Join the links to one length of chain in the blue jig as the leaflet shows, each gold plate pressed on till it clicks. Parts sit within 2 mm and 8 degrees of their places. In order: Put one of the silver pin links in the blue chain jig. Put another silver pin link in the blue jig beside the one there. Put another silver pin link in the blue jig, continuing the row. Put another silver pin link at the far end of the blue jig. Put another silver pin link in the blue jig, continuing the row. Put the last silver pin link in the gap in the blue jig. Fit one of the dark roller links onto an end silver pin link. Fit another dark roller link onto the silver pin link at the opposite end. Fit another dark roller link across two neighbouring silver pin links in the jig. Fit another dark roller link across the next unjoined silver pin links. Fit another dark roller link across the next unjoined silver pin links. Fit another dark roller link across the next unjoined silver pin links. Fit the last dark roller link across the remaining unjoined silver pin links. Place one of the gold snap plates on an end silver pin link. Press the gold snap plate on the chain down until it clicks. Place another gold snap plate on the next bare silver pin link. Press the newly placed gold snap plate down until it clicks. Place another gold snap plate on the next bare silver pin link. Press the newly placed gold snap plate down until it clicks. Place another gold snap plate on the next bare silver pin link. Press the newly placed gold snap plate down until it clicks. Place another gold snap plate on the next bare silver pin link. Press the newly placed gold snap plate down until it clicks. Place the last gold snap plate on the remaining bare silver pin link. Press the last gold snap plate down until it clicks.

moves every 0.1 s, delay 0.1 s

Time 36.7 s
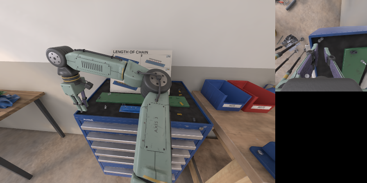C532 R432576341501600500517500599018e518537324 E501532

R497504500
R499502500
hold
hold
hold
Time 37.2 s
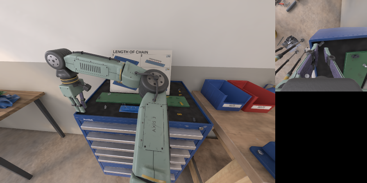C532 R430578341500600500518500598018e517537324 E501532

R500501500
R500502500
R501505501
R501508500
R500508500
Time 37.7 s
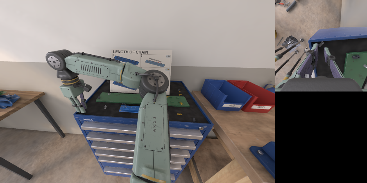C532 R430580341500600500518500598018e517538325 E501532

R500505500
R500502501
R501500503
R503500505
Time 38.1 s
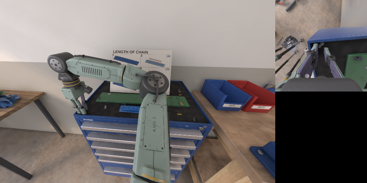C532 R430581341500600500518500598018e517539325 E501532

R505500507
R505500509
R505500509
R505500509
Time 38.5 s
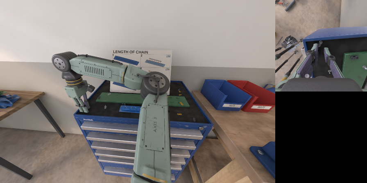C532 R432581344500600500518500598018e518540325 E501532

R505500508
R503500506
R502500503
hold
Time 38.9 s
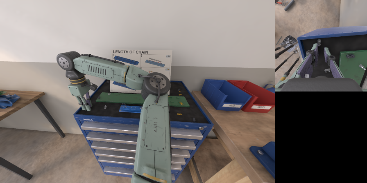C532 R434581347500600500518500598018e519541326 E501532

hold
hold
R499495500
R499491500500499500500e497492497
R496490499500494500500
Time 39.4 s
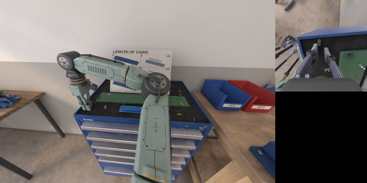C532 R434581347500600500518500598018e519541325 E501532

R494492498500489500500
R493497498500488500500
R494500498500489500500
hold
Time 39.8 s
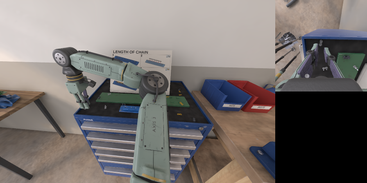C532 R432578347500600500505500600018e517540325 E501532

R499501500500498500500
R500501500
hold
hold
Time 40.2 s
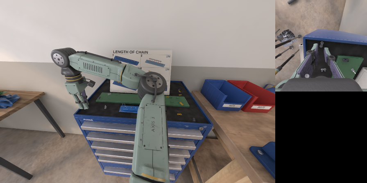C532 R431578346500600500499500600018e516540326 E501532

R500500500500500500492
hold
hold
hold
R500500500500502500500
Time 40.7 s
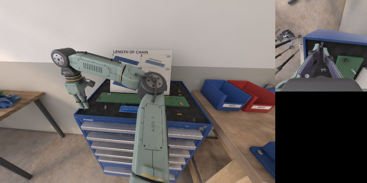C532 R431578346500600500499500600010e516540326 E501532

R500501499501512500500
R500501499501521500500e501492496
R500500499500519500500
R500500500500511500500
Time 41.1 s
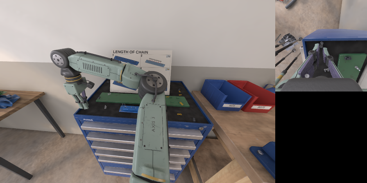C532 R431578346500600500515500599010e516539325 E501532

R500504500
R500508500500501500500
R500507500
R500505500
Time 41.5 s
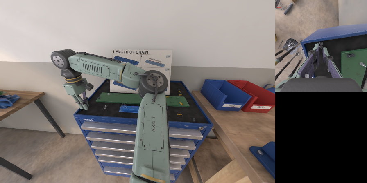C532 R431580346500600500525500597010e516539325 E501532

R500502500
hold
hold
R500500500500500500490
hold
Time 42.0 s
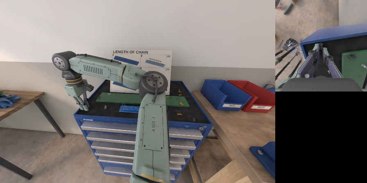C532 R431581346500600500525500597010e517539325 E501532

hold
hold
hold
hold
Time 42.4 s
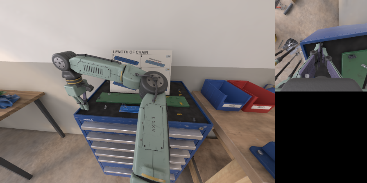C532 R431581346500600500525500597004e517539325 E501532

hold
hold
R500498500
R500494500
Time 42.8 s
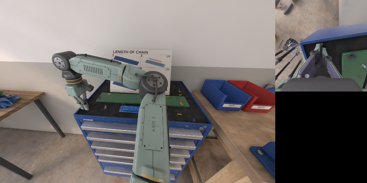C532 R431581346500600500525500597003e517539325 E501532

R505488500
R516482500500499500500e512491493
R530481500500498500500e525491490
R544486499499497500500e537497489
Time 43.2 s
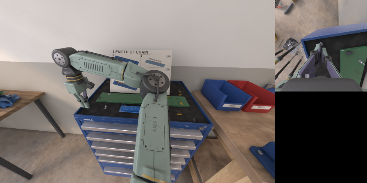C532 R434576346500600500524500597003e519537324 E501532

R552492499499496500500e544502487
R554495499499496500500e545506486
R555497499500496499500e544508484
R555498499500496499500e542509482
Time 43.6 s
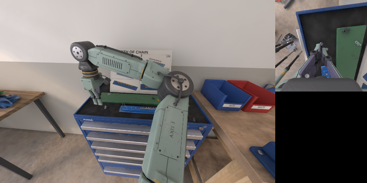C532 R454572346499600500519500598003e537538318 E501532

R555500499499496499500e541512481
R554502499499496499500e539513480
R550504500499496499500e535514480
R544504500500496499500e530510479
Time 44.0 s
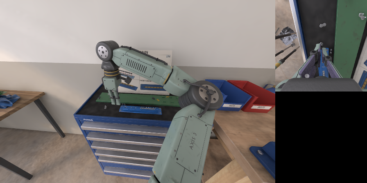C532 R478572345500600500513500599003e555543310 E501532

R534505499500497500500e523502479
R522505499e515496482
R512505500e508496489
R505503501e503498495
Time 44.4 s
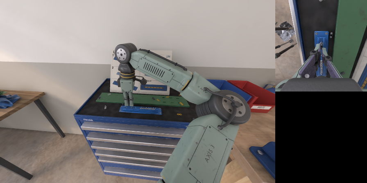C532 R493574345500600500509500600003e565545301 E501532

R501502500
hold
R500500500
hold
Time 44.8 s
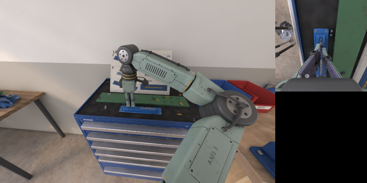C532 R494575345500600500509500600003e566544300 E501532

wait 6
R500503500499498500500
R501506500
R501507500
R500506500500499501500
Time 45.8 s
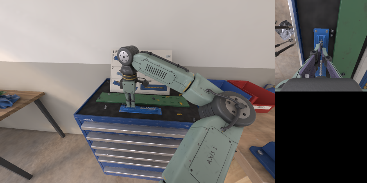C532 R494576345500600499507501600003e566545300 E501532

R500505500
R500505500500500500500
hold
R500501500
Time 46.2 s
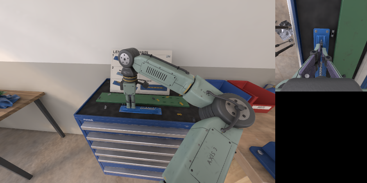C532 R494578345499600500507500600003e567547301 E501532

hold
hold
R500501500500500500512
hold
hold
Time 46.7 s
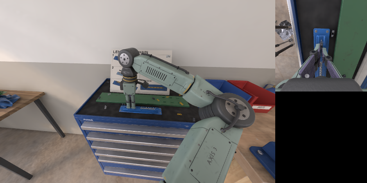C532 R494578345499600499507501600007e567547301 E501532

hold
hold
hold
R500498501
R500495501
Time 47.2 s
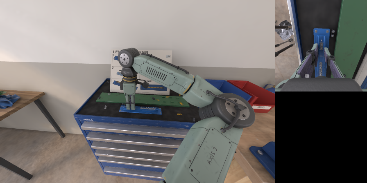C532 R494578345499600499507501600018e567547301 E501532

R495490501500505500500
R486487501500515500500
R477488502500523500500e483476503
R471493503500528500500e479474503
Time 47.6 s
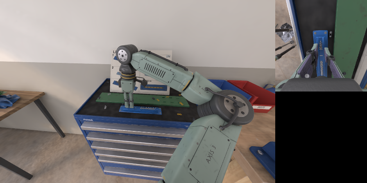C532 R491574346499600499517501599018e565543301 E501532

R469497503500531500500e478484510
R470499503500531500500e479494515
R470500504500531500500e478499518
R469501504501531500500e478502519
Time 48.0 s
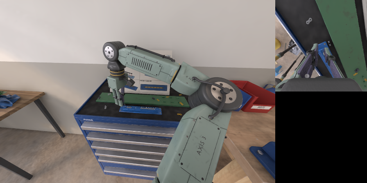C532 R479572347499600499557501582018e555536305 E501532

R469503503501531500500e477507521
R470505503500531500500e477501516
R472507503500529500500e478500513
R475507503500526500500e480504514
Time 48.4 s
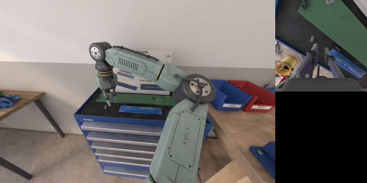C532 R466573348500600500588500548018e545537313 E501532

R481509502500519500500e486506511
R488509502500513500500
R494507501501507500500
R498504500
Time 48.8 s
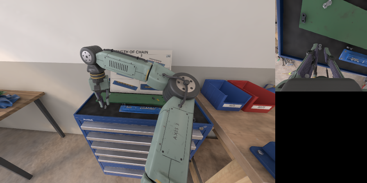C532 R457577349501600500598500520018e538538318 E501532

R499502500500500501500
hold
hold
R500500499500500500500
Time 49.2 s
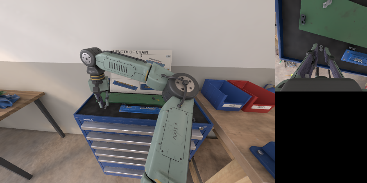C532 R456578349500600500598500518018e538538318 E501532

hold
R500500500
R500501501500501500500
R500503501
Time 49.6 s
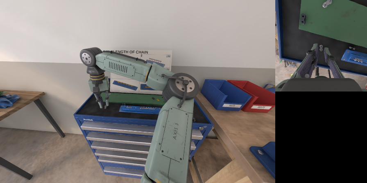C532 R456578349500600500598500517018e539538318 E501532

R500506500
R500507500
R500506500
hold
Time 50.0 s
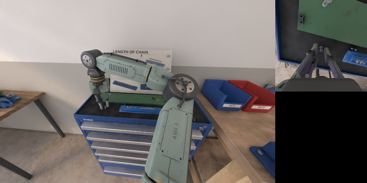C532 R456580349500600500599500517018e539539318 E501532

R501501500
hold
R500500500
hold
R500500500500500500482
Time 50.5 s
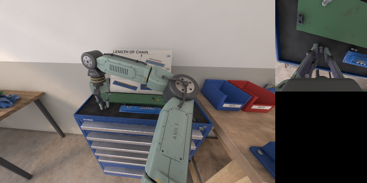C532 R456581349500600500599500517018e539540318 E501532

hold
hold
hold
hold
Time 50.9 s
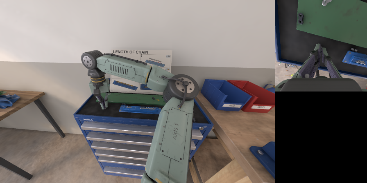C532 R457581349500600500599500517004e539540318 E501532

hold
hold
hold
hold
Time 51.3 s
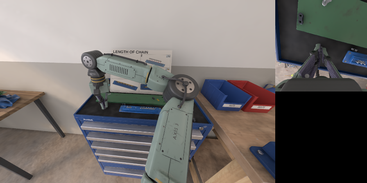C532 R457581349500600500599500517003e539540318 E501532

hold
R500498500
R500494500
R507488499500494500500
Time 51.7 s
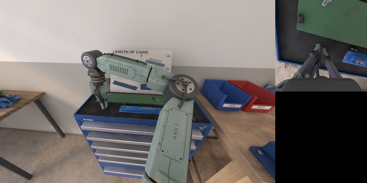C532 R457580349500600500599500517003e539540318 E501532

R520481498500484500500
R531481497500475500500e521503491
R536486496500471500500e525507490
R537492495500471499500e525513491
